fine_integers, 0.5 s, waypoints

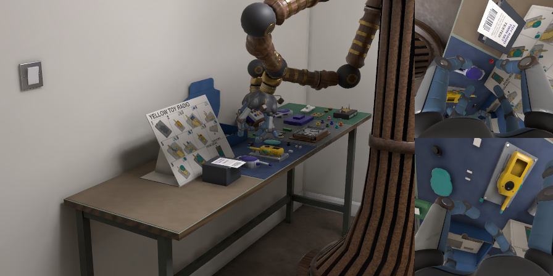R 509 99 94, 0 1 -100, 40 92 1, 23, tips 0 -26 160, 144 0 159, 0 17 157, -144 0 159. L 391 353 168, 33 12 -94, 22 96 20, 80, tips 0 50 179, 50 0 179, 0 -50 179, -50 0 179. Base. Camera -689 2228 783, 54 -79 -28, -83 -56 -1
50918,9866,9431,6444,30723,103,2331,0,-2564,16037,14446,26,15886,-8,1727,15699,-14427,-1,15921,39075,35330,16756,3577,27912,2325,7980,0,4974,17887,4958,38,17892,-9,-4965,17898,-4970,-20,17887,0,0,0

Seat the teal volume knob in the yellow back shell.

50921,9875,9427,6442,30722,98,2131,0,-2396,16054,13008,26,16914,-9,1741,15891,-14458,-1,15956,39095,35346,16741,3576,27914,2323,7946,0,4902,17878,4931,55,17885,-11,-4936,17890,-4978,-14,17881,0,6,-2
